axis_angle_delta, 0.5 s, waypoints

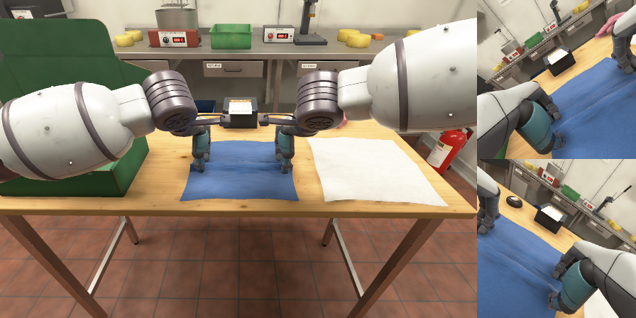R 774 -125 21, 0 1 -100, 100 -1 0, 33, tips 21 27 153, 30 79 155, 6 82 154. L 775 101 20, 0 0 -100, -100 1 0, 28, tips 21 -30 153, 29 -79 155, 5 -78 155. Base. Head 0 37. Camera 261 0 414, 80 0 -60, 0 -100 0

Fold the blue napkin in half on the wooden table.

right position: 0.1 -0.1 -0.3; rotation: -0.53 -0.84 -0.10 0.2; gripper: 1.5; thumb: 0.0 1.0 0.0; index: 0.0 -0.9 0.0; middle: 0.0 -0.9 0.0
left position: 0.1 0.0 -0.3; rotation: 0.47 -0.86 0.20 0.1; gripper: 1.2; thumb: 0.0 -0.9 0.0; index: 0.0 0.9 0.0; middle: 0.0 1.0 0.0
